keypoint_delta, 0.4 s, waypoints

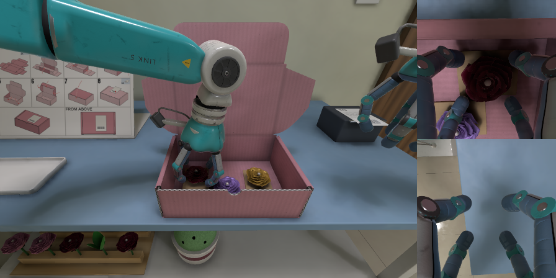R 280 135 231, -12 99 4, 72 6 69, 45, tips 0 -29 123, 29 0 123, 0 29 123, -29 0 123. L -25 258 285, -19 98 0, -69 -13 72, 61, tips 0 38 123, 37 0 123, 0 -37 123, -38 0 123. Base. Head 0 32. Camera 288, 0 53 85, 100 0 0

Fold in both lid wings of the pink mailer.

R490502502503500503497500497t500502499i497500499m500496499r504500499 L500492500501500503507500497t500501500i501500500m500499500r499500500 B500500500
